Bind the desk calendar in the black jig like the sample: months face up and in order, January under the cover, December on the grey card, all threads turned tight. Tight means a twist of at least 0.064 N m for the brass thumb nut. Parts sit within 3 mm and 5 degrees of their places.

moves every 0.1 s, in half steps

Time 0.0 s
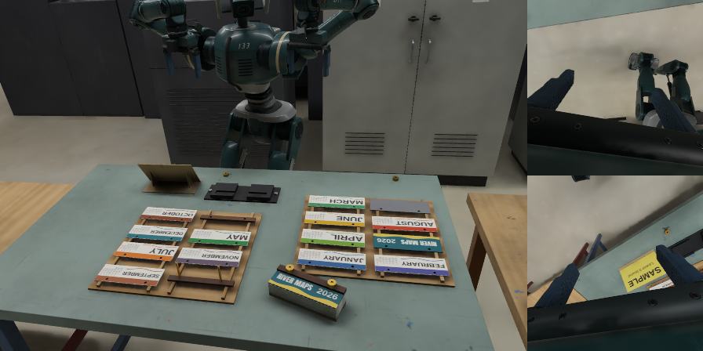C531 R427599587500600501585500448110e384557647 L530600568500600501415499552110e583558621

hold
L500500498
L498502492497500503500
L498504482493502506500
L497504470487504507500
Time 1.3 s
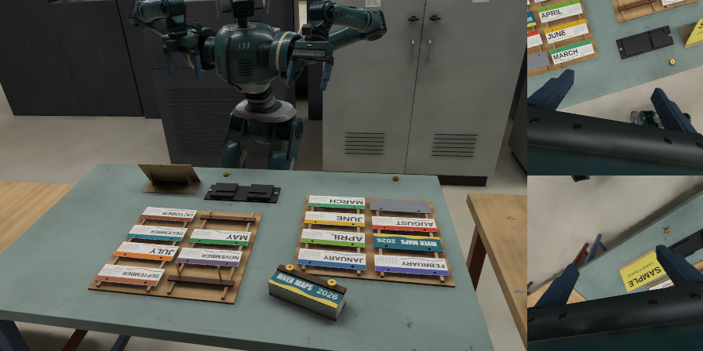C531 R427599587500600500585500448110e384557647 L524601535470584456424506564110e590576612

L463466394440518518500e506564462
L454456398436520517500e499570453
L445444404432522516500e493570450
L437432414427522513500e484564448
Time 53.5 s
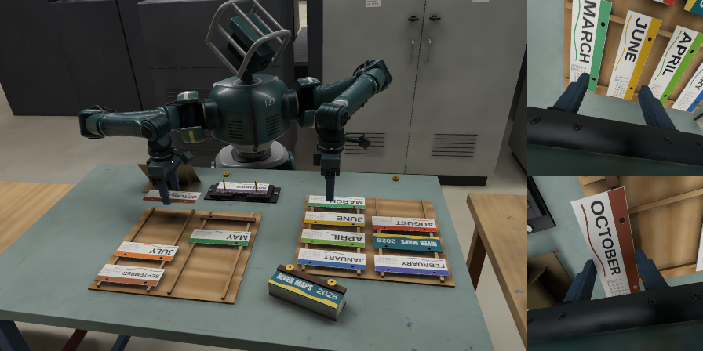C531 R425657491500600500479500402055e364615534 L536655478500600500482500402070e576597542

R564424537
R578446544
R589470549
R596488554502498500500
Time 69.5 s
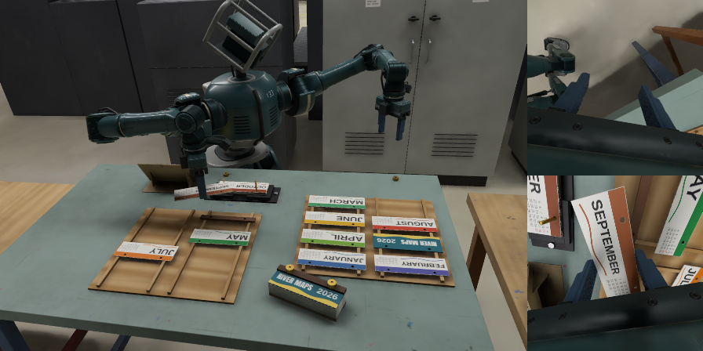C531 R447654488499600499521499402055e379611515 L598656562500600500551500414070e599609638

R557502587502482498500
R535502554502490500500
R513502520
hold
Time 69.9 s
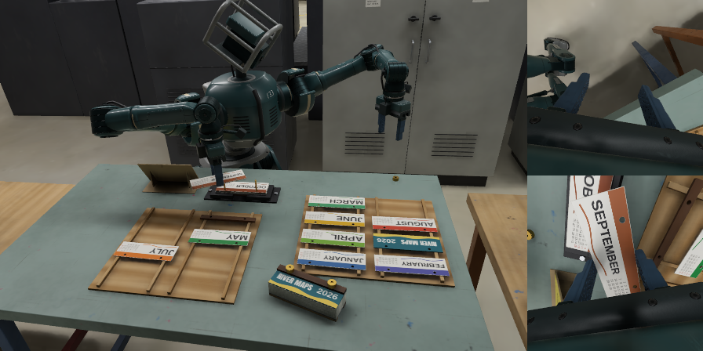C531 R457654503499600500531500405055e383606514 L598656562500600500551500414070e599609638

R502500500
R505500505500498498500
R527500537500490498500
R550500573500484500500
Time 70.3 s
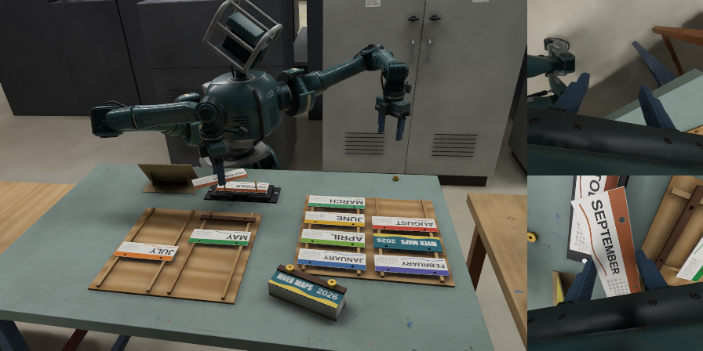C531 R459654506501600500534500406055e384606513 L598656562500600500551500414070e599609638

R558500591500480502500 L502500500
R558502593502478500500e563452490
R555504588502482500500e569450495
R551504581502488500500
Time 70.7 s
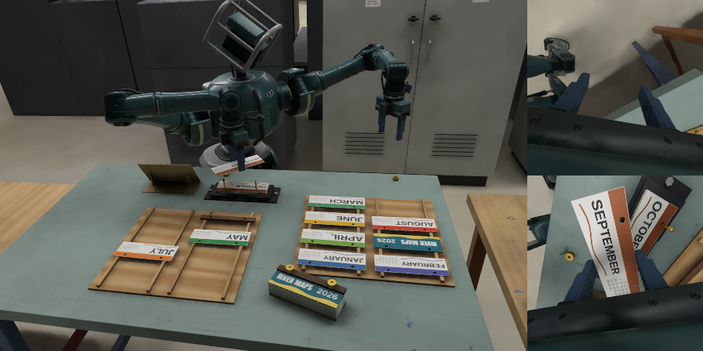C531 R471655525500600500547500412055e398595511 L598656562500600500551500414070e599609638

R542506566
R532506548
R516504525
hold
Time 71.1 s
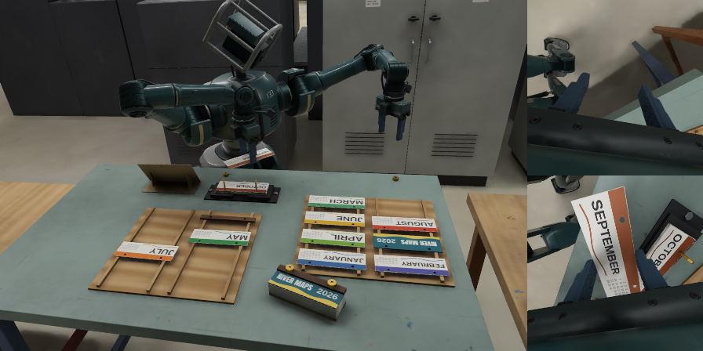C531 R478656536500600500549500413055e408590510 L598656562500600500551500414070e599609638

hold
hold
B500500499
B502502493
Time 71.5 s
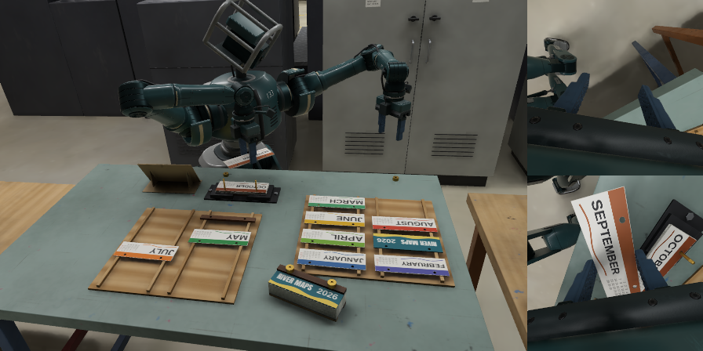C531 R478656536500600500549500413055e408590510 L598656562500600500550500414070e599609637

B507507483
B512512471
B516516459
B519520449
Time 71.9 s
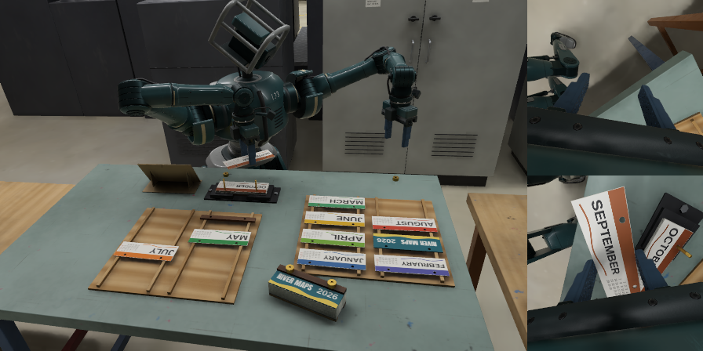C531 R478656533500600500540500408055e406591514 L600656547500600500542500409070e606609625

B523523440
R502500500 B527526432
B529527426
L500500500 B530528424
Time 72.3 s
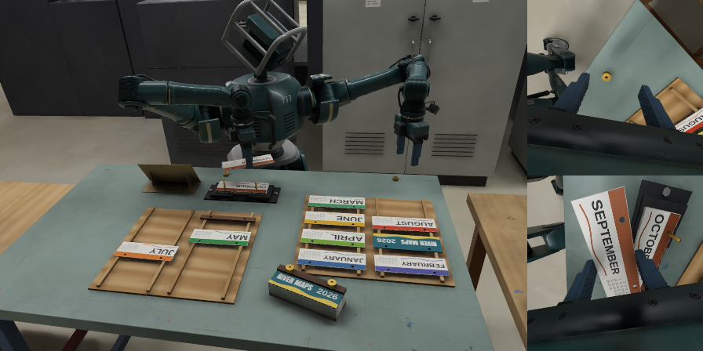C531 R478656529500600500523500403055e403590523 L600656521500600500525500403070e621609593

B530529423
B530528424
B528527427
B527525432
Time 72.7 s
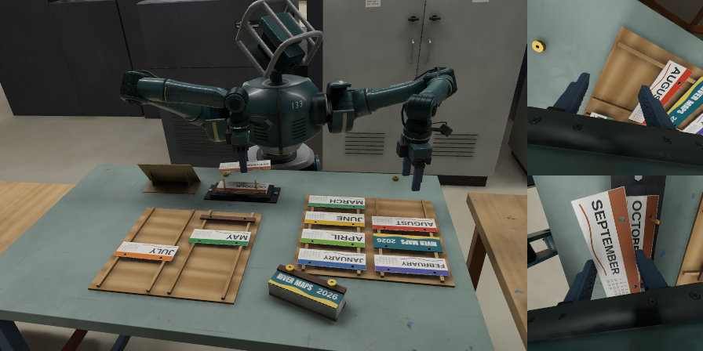C531 R475656523500600500497500400055e402590535 L591656484501600500499500400070e630609553

B524523439
B520520448
B516516457
B511512470
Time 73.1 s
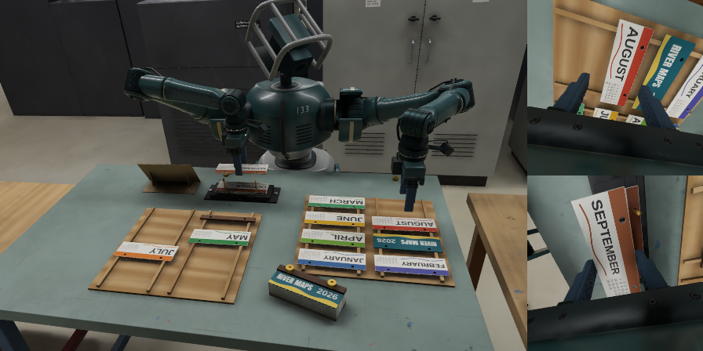C531 R473656519500600500482500402055e402590543 L582656464500600500484500401070e630609523

B506507482
B502503493
hold
hold
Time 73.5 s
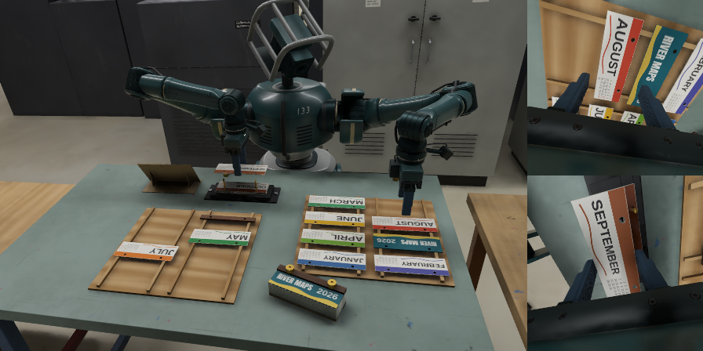C531 R472656519500600500480500402055e403590545 L580656461501600500482500402070e630609518

L500500500500498502500
hold
L500500500500500500500
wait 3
R499502496
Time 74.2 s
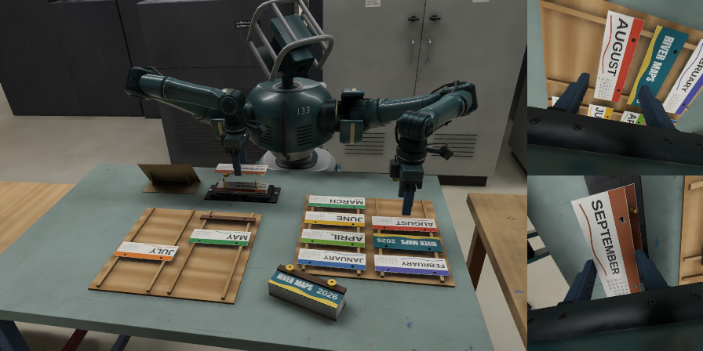C531 R473656519500600500480500402055e403590545 L580656461500600500483500401070e630609518

R500504492
R500504490
R500504490
R499504488
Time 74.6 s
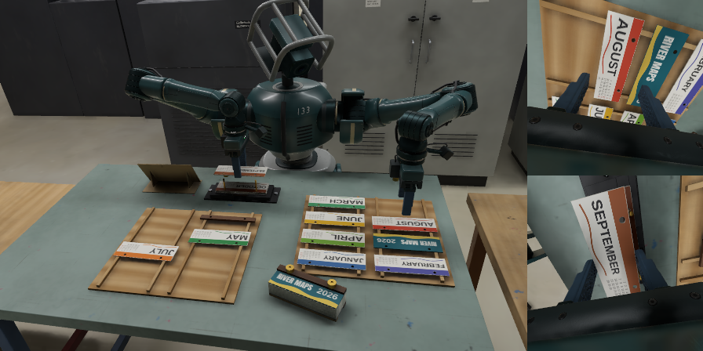C531 R472657517500600501480501402055e403591544 L580656461500600500483500401070e630609518

R501504487
R500504490500498500500
R500504492
R501506494
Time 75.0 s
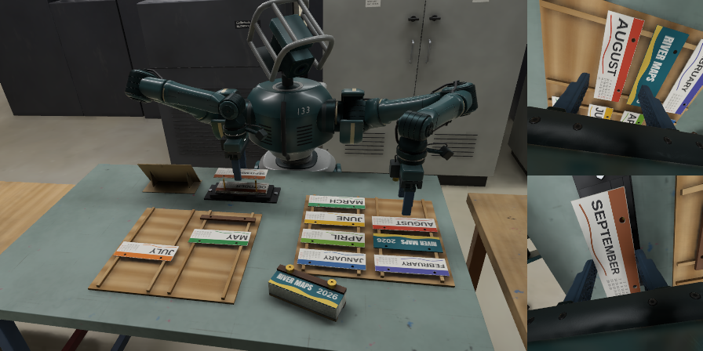C531 R472658515500600501481501402055e403592542 L580656461500600500483500401070e630609518

R499508496
R500510498
R500510500
R500510500
